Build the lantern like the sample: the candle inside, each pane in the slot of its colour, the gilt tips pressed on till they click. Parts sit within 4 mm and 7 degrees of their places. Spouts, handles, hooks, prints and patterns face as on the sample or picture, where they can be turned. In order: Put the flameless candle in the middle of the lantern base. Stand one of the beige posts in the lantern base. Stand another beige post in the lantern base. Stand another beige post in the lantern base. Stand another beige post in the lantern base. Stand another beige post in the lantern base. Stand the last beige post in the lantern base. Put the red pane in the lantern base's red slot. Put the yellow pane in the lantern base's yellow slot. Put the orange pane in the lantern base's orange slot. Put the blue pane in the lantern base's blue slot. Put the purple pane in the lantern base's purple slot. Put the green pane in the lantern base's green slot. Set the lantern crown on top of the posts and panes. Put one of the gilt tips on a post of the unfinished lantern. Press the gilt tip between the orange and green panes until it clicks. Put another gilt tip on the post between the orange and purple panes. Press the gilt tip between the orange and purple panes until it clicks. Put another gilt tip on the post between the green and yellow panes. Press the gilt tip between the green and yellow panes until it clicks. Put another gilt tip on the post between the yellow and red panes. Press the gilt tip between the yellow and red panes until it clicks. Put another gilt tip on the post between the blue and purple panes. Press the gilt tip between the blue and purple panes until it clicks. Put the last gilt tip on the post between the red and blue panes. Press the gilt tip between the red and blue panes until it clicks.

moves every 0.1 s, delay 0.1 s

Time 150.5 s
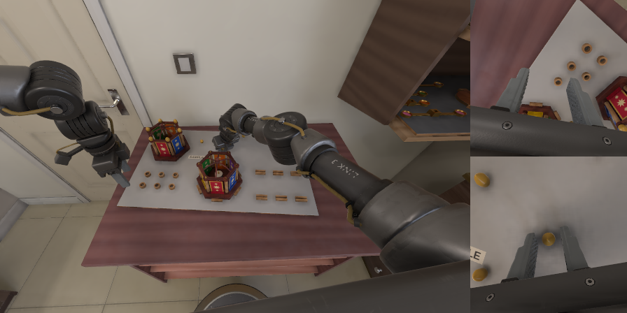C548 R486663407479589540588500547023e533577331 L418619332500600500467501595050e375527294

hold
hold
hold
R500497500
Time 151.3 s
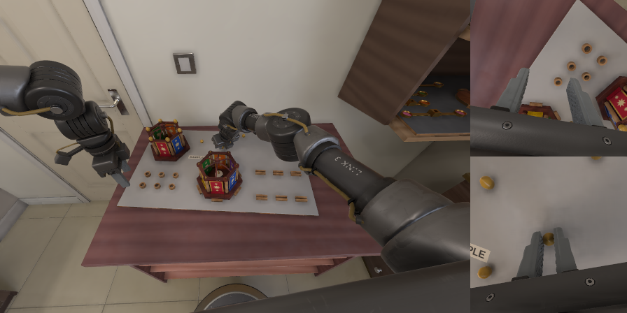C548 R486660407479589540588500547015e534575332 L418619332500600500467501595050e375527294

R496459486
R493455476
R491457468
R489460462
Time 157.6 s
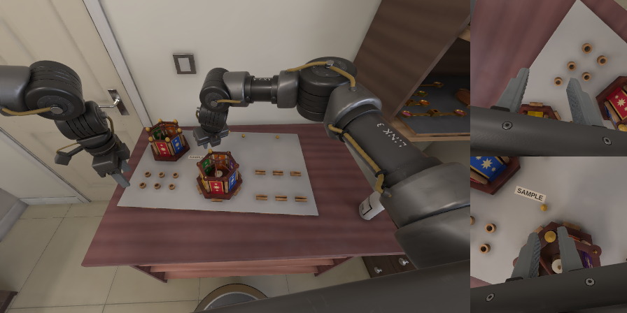C548 R476627376482592534588500547024e546550338 L418619332500600500467500595050e375527295

R501505498483500491500e462493489
R501510498483500491500e454496485
R501510499485500492500e451500482
R501510498488500493500e451507479
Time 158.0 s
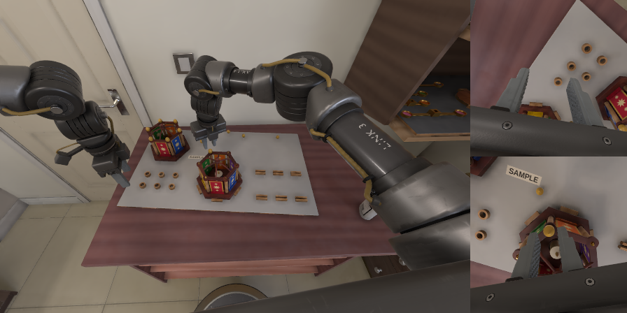C549 R477628375493599513588500547024e533547334 L418619332500600499467501595050e375527294

R500507499491501495500e455511478
R500504500494501497500e467510481
R500501501497500498500e478508487
Re489504493
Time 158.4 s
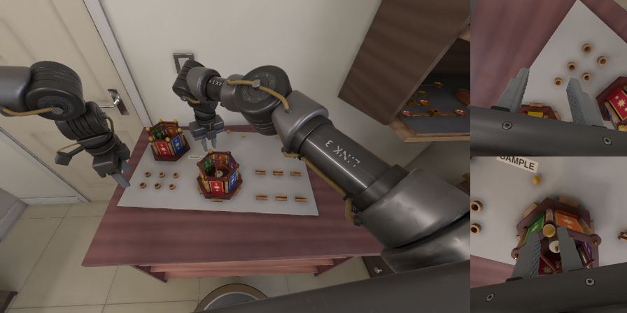C548 R477631375499600501589500546024e516550327 L418619332500600499467501595050e375528294

hold
hold
R500500500500500500476
hold
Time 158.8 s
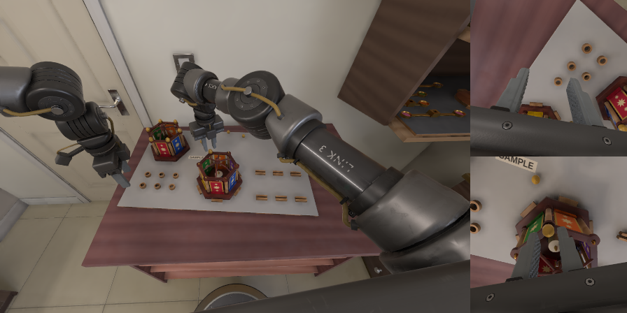C548 R477631375500600501588500547024e513551325 L418619332500600500467500595050e375528295

hold
hold
hold
hold
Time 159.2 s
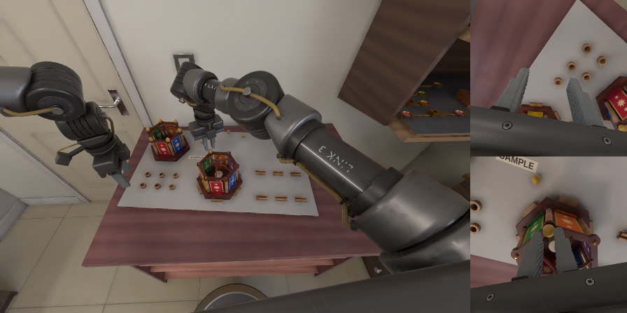C548 R477631375500600501588500547009e513551325 L418619332500600500467501595050e375528295

hold
hold
R500501499e502500500
R500506499e502502501
R500511500e502504502
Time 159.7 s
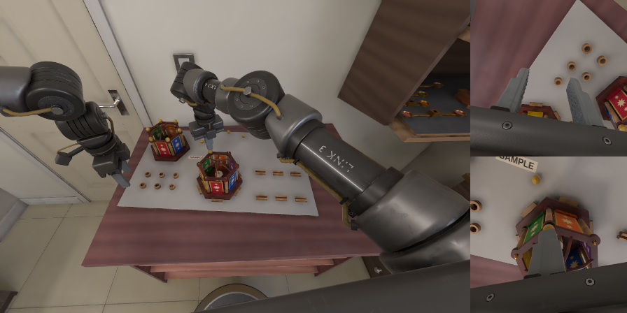C548 R477631375500600501588500547000e513551325 L418619332500600500467501595050e375528295

R500514500e501506501
R501518499e501510500
R501522499e500512500
R500524500e500513500
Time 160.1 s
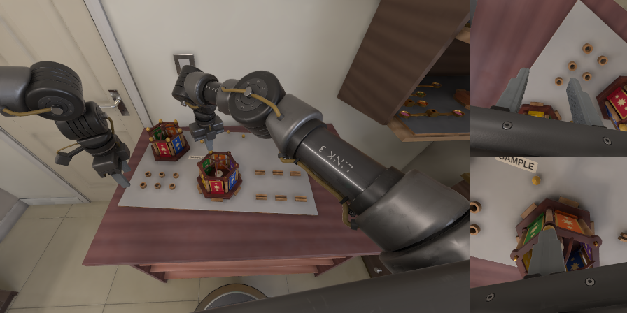C548 R476633376499600502589500547000e514552327 L417619332500600500467500595050e375528296

Re498514500
R500523500
hold
hold
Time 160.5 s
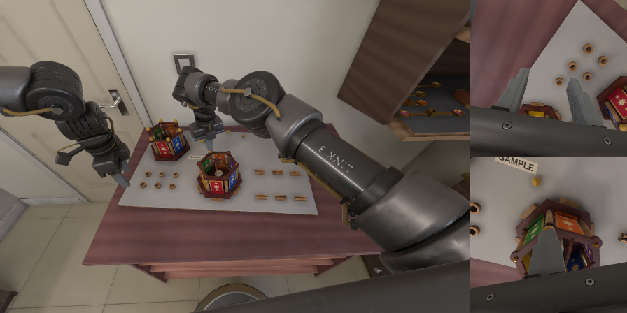C548 R476632377499600502589500546000e514552327 L418619332500600500467500595050e375528296

R501518499
R501512499
R501500500
R503487502499500500531e508485503
R509476505500501500500e516475509
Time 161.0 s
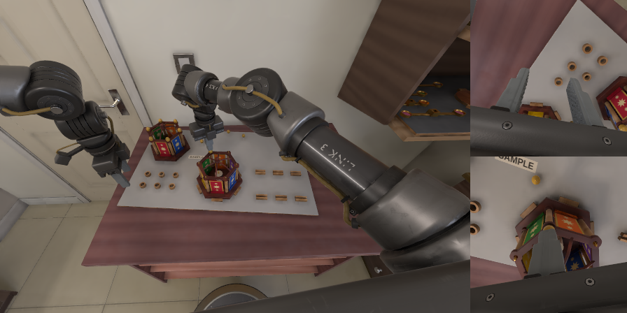C548 R477632375500600501588500547000e514550326 L418619332500600500467500595050e375527295

R517472508503502501500
R528481514505503502500
R537493521506503504500
R545507527508504505500
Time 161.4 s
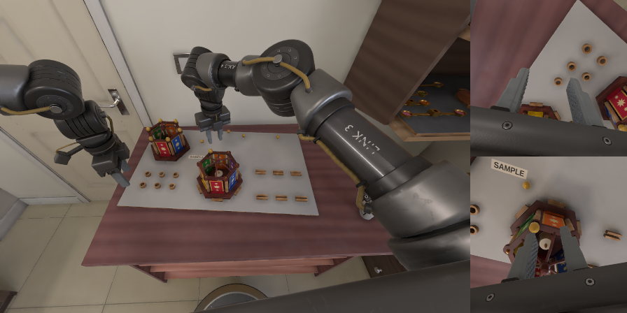C548 R484623380498600505590499544031e524541331 L418618332500600500467500595050e375527295

R548516529509504505500
R549521529509505504500
R549522528509505504500
R549523528509504504500
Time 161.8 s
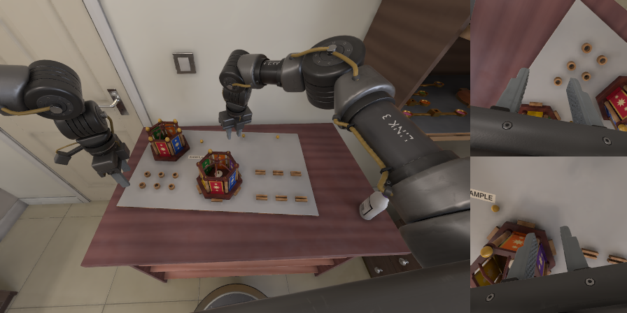C549 R502629390493598517592500539031e547542337 L418619332500600499467501595050e375527294

R548523528509504504500
R549523529510505504500
R549523529510505503500
R549523528510504503500
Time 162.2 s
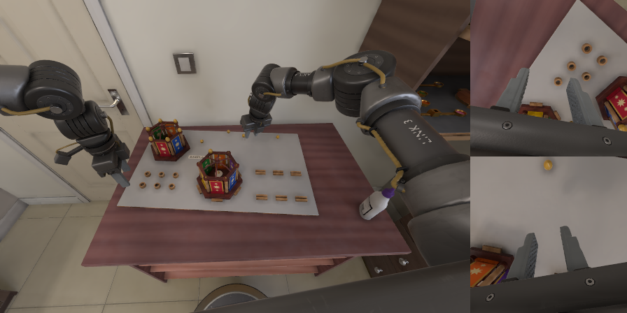C548 R521638401489595530594500533031e566548340 L418619332500600500467501595050e375527294

R549522528510504503500
R549522527509505503500
R548521528509505503500
R543519525509504503500
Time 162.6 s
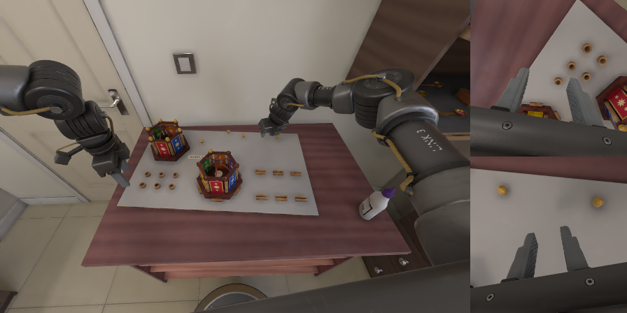C548 R540647412488590542596500527031e580556339 L418619332500600500467500595050e375527294

R538517522508503502500
R531513518507503501500
R524510513505502501500e508510497
R516507509504501501500e504505499
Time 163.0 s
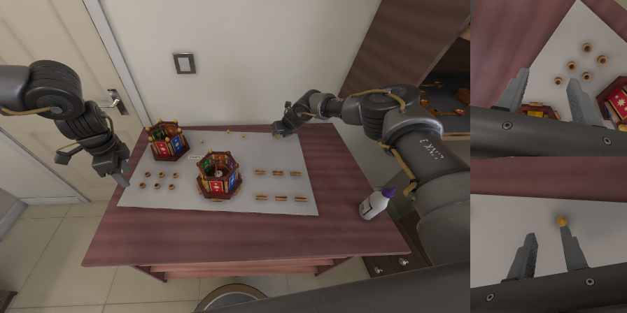C548 R554653420488585551597500523031e587563336 L418619332500600500467500595050e375527294

R509504506e502504499
R504502502501501500500
hold
R500500500
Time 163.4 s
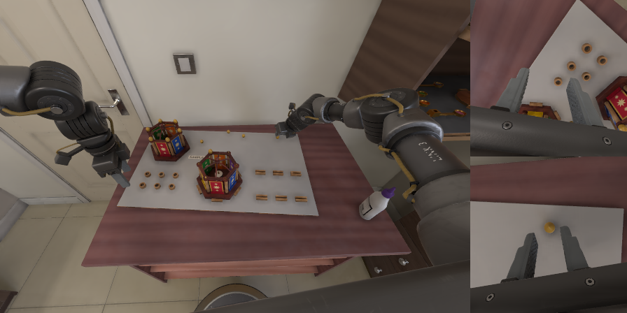C548 R558655422488584553598500522031e589565336 L418619332500600500467501595050e375528294

hold
hold
R500503501
R499507503
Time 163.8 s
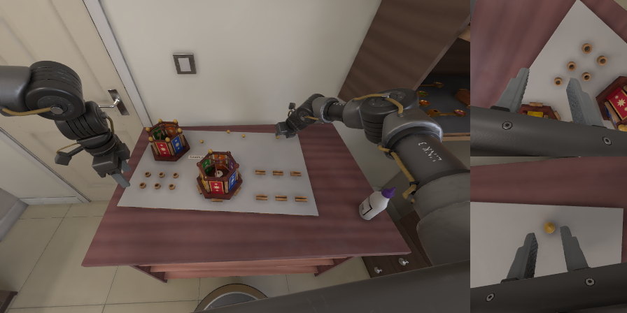C548 R558655422488584553598500522031e589565336 L418619332500600500467501595050e375528294

R498512506
R497515509
R498516510
R498514509
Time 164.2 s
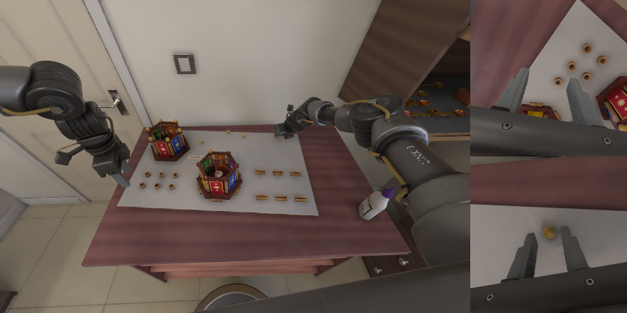C548 R557660425488584553598500522031e584569336 L418619332500600500467500595050e375528294

R499509507
R500505504
R500503501
hold
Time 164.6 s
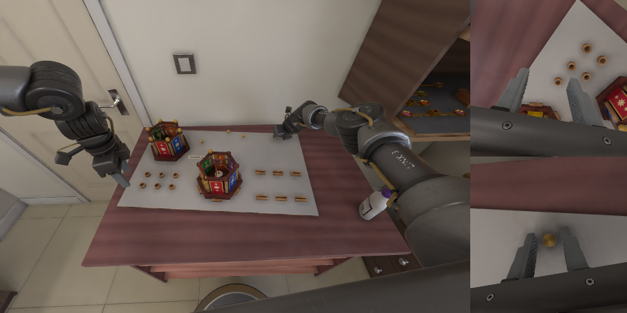C548 R556663427488584553598500522031e578574336 L418619332500600500467500595050e375528294

hold
R500499500500500500469
hold
hold
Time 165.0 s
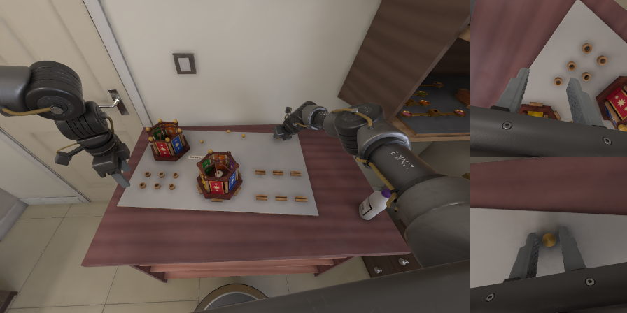C548 R556663427488584553598500522020e578575336 L418619332500600500467501595050e375528294

R500500500
R500499500
R500495500
R500489500
R499478499
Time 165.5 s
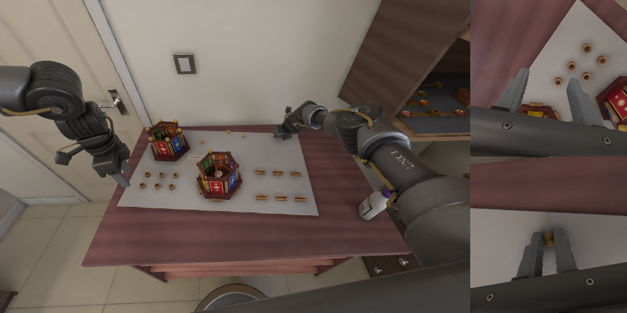C548 R556663427488584553598500522015e578574336 L418619332500600500467501595050e375528294

R497468496
R488460490
R479460481
R467464473
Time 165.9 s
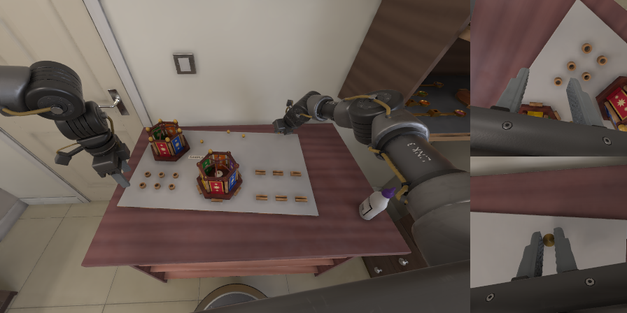C548 R555652426488584553598500522015e584565337 L418619332500600499467501595050e375528294

R461470468
R457476464e499475501 Le500501500
R455480462
R454483461
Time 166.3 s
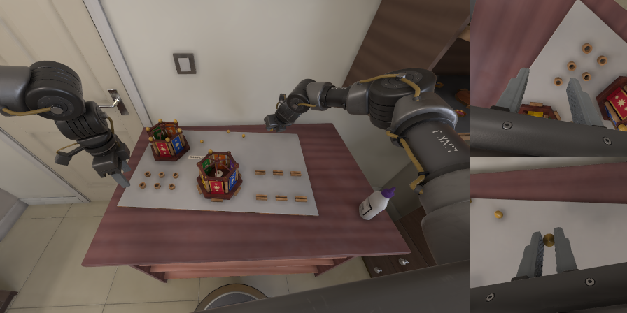C548 R541639414488584553598500522015e588554337 L418619332500600499467501595050e375528294

R454485462
R454488461
R453489461
R453490461e469490503
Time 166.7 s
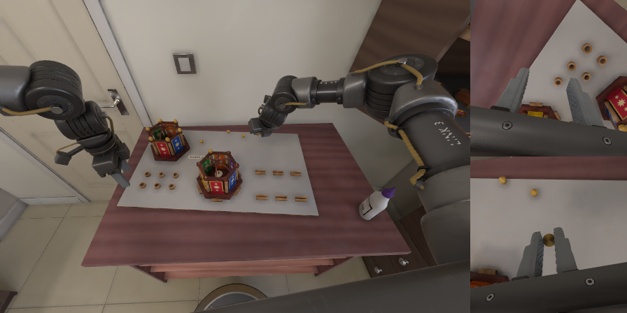C548 R523633400488584553598500522015e582548338 L418619332500600499467501595050e375528294

R454491462e463489503
R456492464
R460495467
R467499472
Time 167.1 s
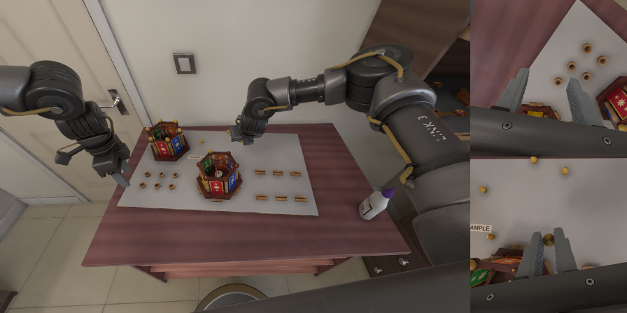C548 R506630385488584553598500522015e569544339 L418619332500600499467501595050e375528294

R474502478
R484505486
R491506492
hold
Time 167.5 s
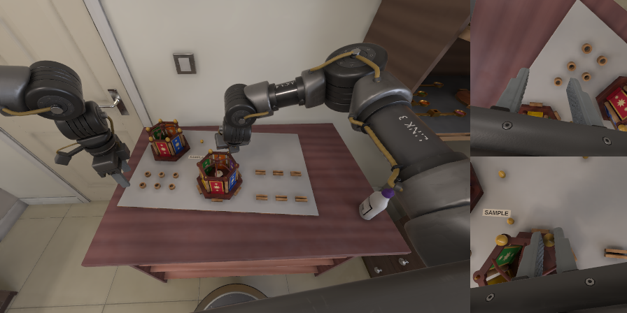C548 R495630376488584553598500522015e558545339 L418619332500600500467501595050e375528294

hold
R500500500
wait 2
R501501500
R502502500
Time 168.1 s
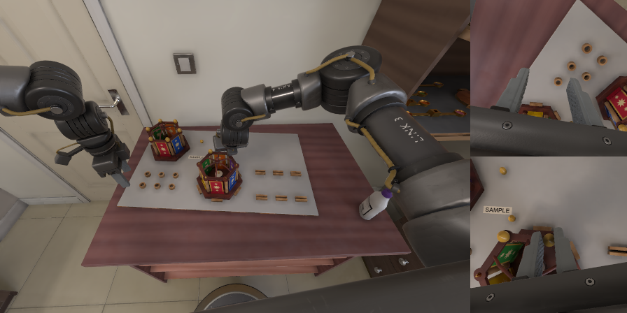C548 R494631375488584553598500522015e557546339 L418619332500600500467500595050e375528294

R502504500
R501505500
R500506500
R500505500
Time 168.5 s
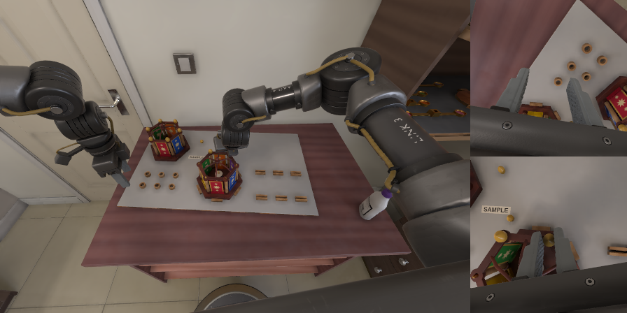C548 R494632375488584553598500522015e557547339 L418619332500600500467500595050e375528294

R500505499
R500505499
R500506499
R500506500
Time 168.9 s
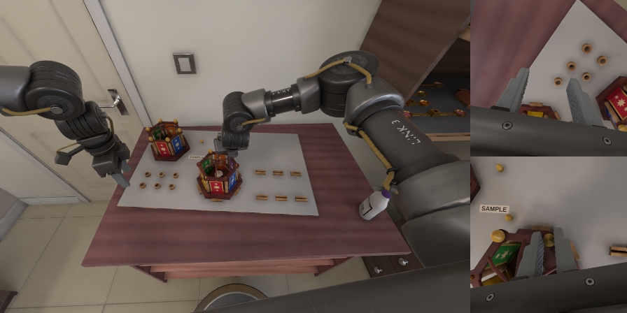C548 R494634375488584553598500522015e557548339 L418619332500600500467500595050e375528294

R500507500500499500500
R500500500
R501500501499500500500
hold
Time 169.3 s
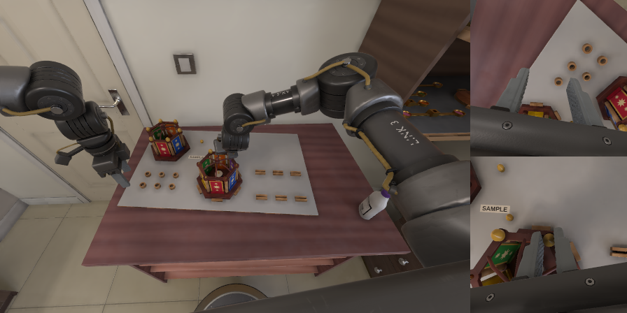C548 R494635375488583554597500523015e557549340 L418619332500600500467500595050e375528295

hold
hold
R500500499
R500500500500500500510
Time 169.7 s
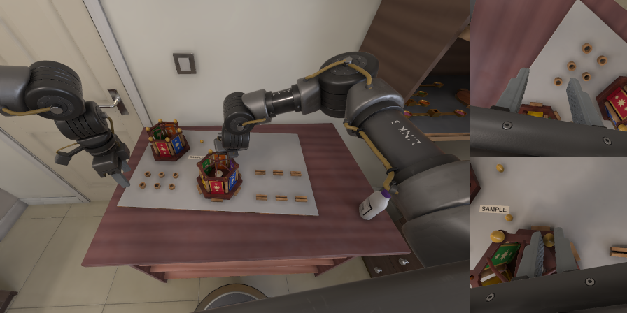C548 R494634375488584553598500522015e558548340 L418619332500600500467500595050e375528295

R500500500500500500509
hold
hold
R500497499
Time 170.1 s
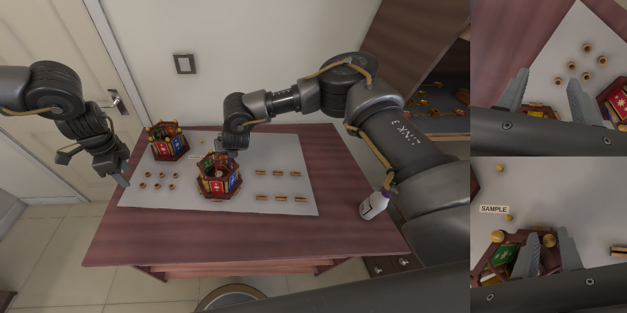C548 R494635375488584553598500522024e558548339 L418619332500600499467501595050e375528294

R500492500
R500485500498500499500
R500479500494500499500
R500480499490500498500
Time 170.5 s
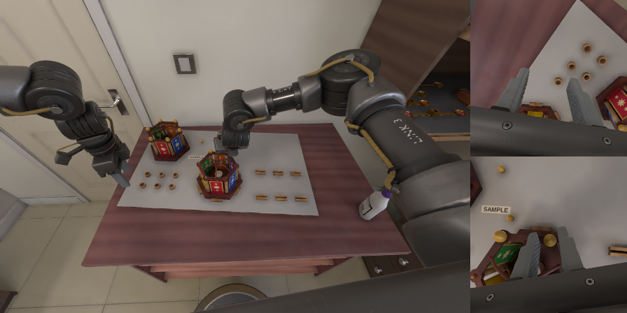C548 R494632375488584553598500522024e558546339 L418619332500600500467500595050e375528294

R501486499485500496500
R501496498481500495500
R500503499479500495500
R500508499479500495500
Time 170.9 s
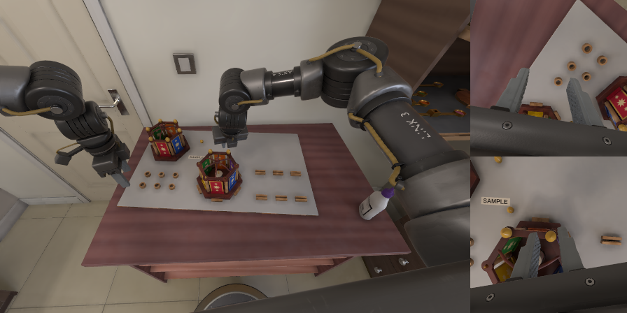C548 R495626375492593537597500522024e556542339 L418619332500600500467500595050e375528295

R500510498480500496500e473504497
R500508498483500496500e472499495
R501506498486500497500e472498494
R500504499490500498500
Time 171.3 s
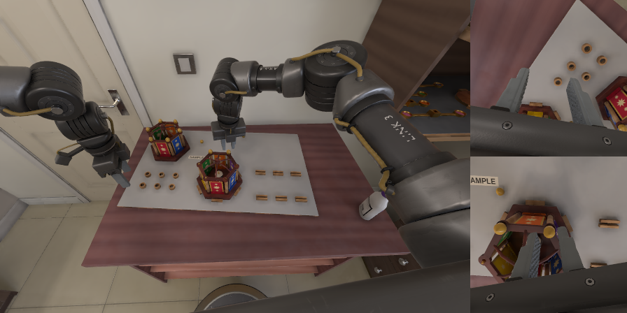C548 R495630374497599511598500522024e547543337 L418619332500600500467500595050e375528294

R500502500494500499500
R500501500497500499500
hold
hold
